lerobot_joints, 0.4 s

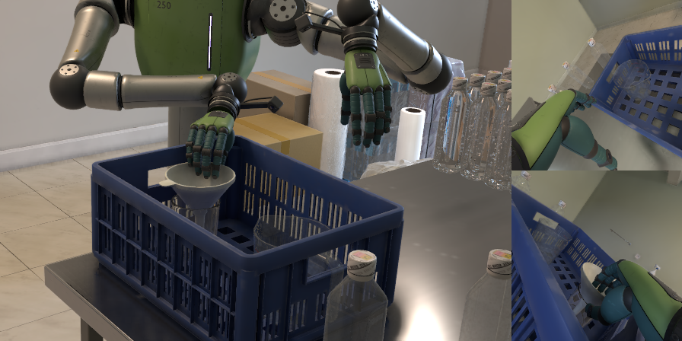R joints 67 -9 -92 97 0 -101 91, 479 206 154, 50 6 -86, 86 8 50, 29, tips 15 25 125, 21 70 125, 4 69 125, -12 69 122, -28 72 109. L joints 33 74 -9 115 59 -94 45, 482 459 280, 0 0 -100, -92 -40 0, 96, tips 15 12 123, 21 -106 124, 4 -106 125, -13 -107 122, -28 -104 102. Camera 1832 641 692, -91 -24 -35, -27 96 6
{"right_j1.pos": 67.1, "right_j2.pos": -8.8, "right_j3.pos": -92.4, "right_j4.pos": 97.4, "right_j5.pos": 0.0, "right_j6.pos": -100.6, "right_j7.pos": 90.7, "right_grip.pos": 30, "right_thumb_x.pos": 15.1, "right_thumb_y.pos": 25.2, "right_thumb_z.pos": 124.7, "right_index_x.pos": 20.9, "right_index_y.pos": 69.8, "right_index_z.pos": 125.2, "right_middle_x.pos": 4.1, "right_middle_y.pos": 68.8, "right_middle_z.pos": 125.4, "right_ring_x.pos": -12.4, "right_ring_y.pos": 69.3, "right_ring_z.pos": 121.8, "right_little_x.pos": -27.8, "right_little_y.pos": 72.5, "right_little_z.pos": 109.4, "left_j1.pos": 33.4, "left_j2.pos": 74.3, "left_j3.pos": -8.6, "left_j4.pos": 115.1, "left_j5.pos": 59.3, "left_j6.pos": -94.1, "left_j7.pos": 45.3, "left_grip.pos": 100, "left_thumb_x.pos": 15.0, "left_thumb_y.pos": 11.9, "left_thumb_z.pos": 123.1, "left_index_x.pos": 21.1, "left_index_y.pos": -105.6, "left_index_z.pos": 124.2, "left_middle_x.pos": 4.0, "left_middle_y.pos": -106.2, "left_middle_z.pos": 125.3, "left_ring_x.pos": -12.6, "left_ring_y.pos": -106.9, "left_ring_z.pos": 121.5, "left_little_x.pos": -28.2, "left_little_y.pos": -104.3, "left_little_z.pos": 102.2}

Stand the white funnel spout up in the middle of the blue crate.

{"right_j1.pos": 67.1, "right_j2.pos": -8.8, "right_j3.pos": -92.3, "right_j4.pos": 97.4, "right_j5.pos": 0.0, "right_j6.pos": -100.6, "right_j7.pos": 90.6, "right_grip.pos": 15, "right_thumb_x.pos": 15.2, "right_thumb_y.pos": 33.2, "right_thumb_z.pos": 124.7, "right_index_x.pos": 20.9, "right_index_y.pos": 63.2, "right_index_z.pos": 125.2, "right_middle_x.pos": 4.1, "right_middle_y.pos": 60.7, "right_middle_z.pos": 125.4, "right_ring_x.pos": -12.4, "right_ring_y.pos": 61.2, "right_ring_z.pos": 121.8, "right_little_x.pos": -27.9, "right_little_y.pos": 64.2, "right_little_z.pos": 109.4, "left_j1.pos": 33.4, "left_j2.pos": 74.3, "left_j3.pos": -8.6, "left_j4.pos": 115.1, "left_j5.pos": 59.3, "left_j6.pos": -94.1, "left_j7.pos": 45.3, "left_grip.pos": 100, "left_thumb_x.pos": 15.0, "left_thumb_y.pos": 11.9, "left_thumb_z.pos": 123.1, "left_index_x.pos": 21.1, "left_index_y.pos": -105.6, "left_index_z.pos": 124.2, "left_middle_x.pos": 4.0, "left_middle_y.pos": -106.2, "left_middle_z.pos": 125.3, "left_ring_x.pos": -12.6, "left_ring_y.pos": -106.9, "left_ring_z.pos": 121.5, "left_little_x.pos": -28.2, "left_little_y.pos": -104.3, "left_little_z.pos": 102.2}
